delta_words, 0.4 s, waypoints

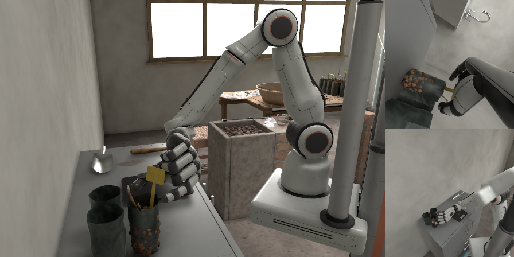R -97 353 634, -62 18 -76, 76 -7 -64, 54, tips 22 15 176, 21 118 178, 9 62 105, -14 57 93, -30 55 84. Camera 1297, 0 30 95, 100 1 0

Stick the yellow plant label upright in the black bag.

R right 2 down 1 away 2 open 1t500499500i500500500m500500500r500500500l500500500
